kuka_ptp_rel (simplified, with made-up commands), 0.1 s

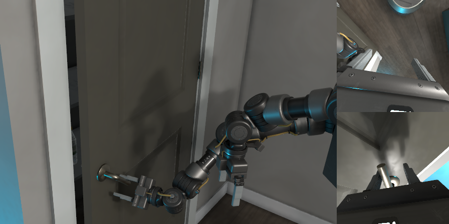R joints 74 16 -123 51 9 -71 74, 821 -332 837, 85 -52 1, 35 57 -74, 56. L joints 135 -16 -137 81 -32 50 -164, 521 -51 1003, 0 0 -100, 0 100 0, 110. Torso joints 641. Camera 908 837 1685, -19 -89 -42, -98 18 5

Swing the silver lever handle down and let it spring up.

R: PTP_REL {A1 1.75, A2 1.39, A3 -0.48, A4 3.54, A5 -3.22, A6 -1.17, A7 -0.90}
R: GRIP(46.1)
L: PTP_REL {A1 0.18, A2 0.05, A3 0.17, A4 0.28, A5 -0.04, A6 -0.14, A7 0.14}
